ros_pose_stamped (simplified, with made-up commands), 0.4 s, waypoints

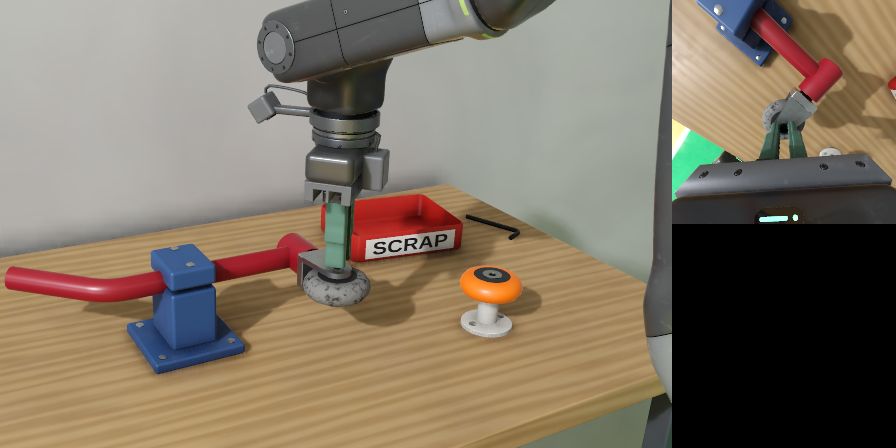R 503 111 118, 0 0 -100, 75 -66 0, 11. Base. Camera -215 488 476, 82 -43 -37, -45 -89 4
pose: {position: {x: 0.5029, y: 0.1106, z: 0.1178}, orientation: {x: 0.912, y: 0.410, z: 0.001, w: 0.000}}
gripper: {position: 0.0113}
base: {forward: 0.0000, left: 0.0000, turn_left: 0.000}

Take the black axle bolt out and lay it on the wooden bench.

pose: {position: {x: 0.5029, y: 0.1106, z: 0.1198}, orientation: {x: 0.620, y: 0.784, z: 0.000, w: 0.000}}
gripper: {position: 0.0003}
base: {forward: -0.0001, left: 0.0004, turn_left: 0.000}
